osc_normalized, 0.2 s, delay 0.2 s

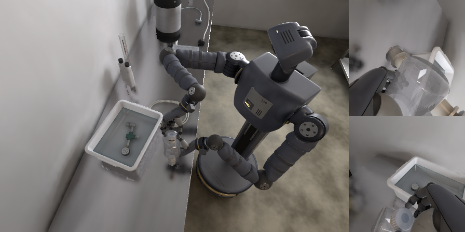R 525 -113 1161, 29 43 -86, 75 -66 -8, 29, tips 15 16 124, 16 76 125, 6 44 74, -10 40 66, -21 39 60. L 529 -126 1065, 43 -90 3, -54 -23 81, 73, tips 15 -3 124, 21 -90 125, 4 -92 125, -13 -93 122, -27 -90 109. Camera 762 238 1945, -32 -45 -83, -82 57 1

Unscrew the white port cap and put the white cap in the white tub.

[0.000, 0.000, 0.000, 0.000, 0.000, 0.000, 0.85, 0.003, 0.070, -0.015, 0.004, -0.073, -0.017, 0.000, 0.000, -0.011, 0.000, 0.000, -0.012, 0.001, 0.004, -0.016, 0.000, 0.000, 0.000, 0.000, 0.000, 0.000, -0.21, 0.000, 0.000, 0.000, 0.000, 0.000, 0.000, 0.000, 0.000, 0.000, 0.000, 0.000, 0.000, 0.000, 0.000, 0.000]
